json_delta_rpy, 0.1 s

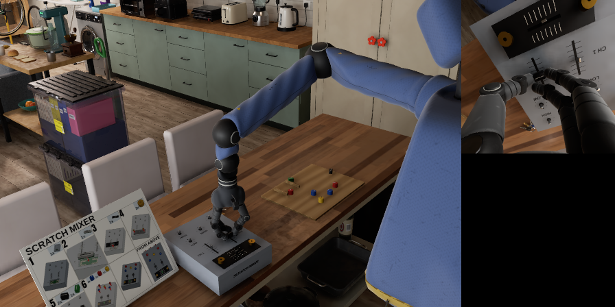R 709 60 104, 1 2 -100, 53 85 2, 6, tips 0 -19 176, 15 21 178, -15 -2 173. Base. Camera -265 1044 1087, 62 -64 -45, -74 -68 -5

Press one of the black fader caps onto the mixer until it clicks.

{"arm": {"position": {"x": 0.1, "y": 0.2, "z": 1.2}, "grip": 0.12, "thumb": {"thumb_x": 0.0, "thumb_y": -4.9, "thumb_z": -0.1}, "index": {"index_x": 0.0, "index_y": 3.7, "index_z": -0.1}, "middle": {"middle_x": 0.0, "middle_y": 10.1, "middle_z": 1.8}}}
